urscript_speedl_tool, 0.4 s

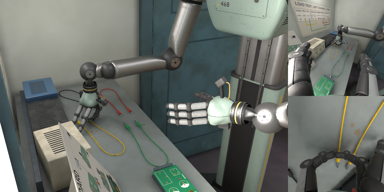R -230 681 1098, -3 100 -2, -53 -3 -85, 0, tips 0 -11 130, 23 102 130, 0 3 128, -23 102 130. L 127 408 752, -77 17 62, 63 0 78, 126, tips 0 76 145, 23 -74 147, 0 -74 147, -23 -74 147. Base. Camera 691, 0 45 89, 100 0 0

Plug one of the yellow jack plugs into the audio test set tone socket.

speedl(in_tool([-0.002, 0.001, -0.004, 0.00, 0.00, 0.00]), a=5) # right
rq_move(255) # right
set_thumb([0.000, 0.038, -0.031]) # right
set_index([0.000, -0.023, 0.019]) # right
set_middle([0.000, -0.057, -0.046]) # right
set_ring([0.000, -0.024, 0.018]) # right
speedl(in_tool([0.000, 0.000, 0.000, 0.00, 0.00, 0.00]), a=5) # left
rq_move(0) # left
set_thumb([0.000, 0.000, 0.000]) # left
set_index([0.000, 0.000, 0.000]) # left
set_middle([0.000, 0.000, 0.000]) # left
set_ring([0.000, 0.000, 0.000]) # left
set_base([0.000, 0.000, 0.000])
